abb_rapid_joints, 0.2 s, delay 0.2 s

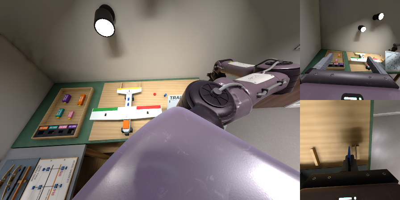R joints 94 123 -124 69 -60 8 -91, 39 -713 86, 0 -1 -100, -77 -64 1, 3. L joints -32 67 43 93 -60 61 -136, 448 397 403, 48 -88 -7, -87 -48 10, 110. Torso joints 827. Base. Head -53 55. Camera 94 -58 727, 34 -46 -82, -80 -60 0
T_ROB_R: MoveAbsJ [94.1,122.7,-124.0,68.8,-60.3,8.1,-90.9], vmax, fine, tool0;
T_ROB_R: g_MoveTo 3.4;
T_ROB_L: MoveAbsJ [-31.9,66.9,43.5,92.7,-59.8,60.6,-136.0], vmax, fine, tool0;
T_ROB_L: g_MoveTo 110.0;
Set_torso [826.7];
Set_base [0.0,0.0,0.0];
Set_head [-53.3,54.9];

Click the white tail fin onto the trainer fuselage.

T_ROB_R: MoveAbsJ [94.9,122.0,-118.6,83.4,-65.3,-0.1,-77.6], vmax, fine, tool0;
T_ROB_R: g_MoveTo 0.4;
T_ROB_L: MoveAbsJ [-31.9,66.9,43.6,92.7,-59.8,60.6,-135.9], vmax, fine, tool0;
Set_base [-0.1,-0.1,0.0];
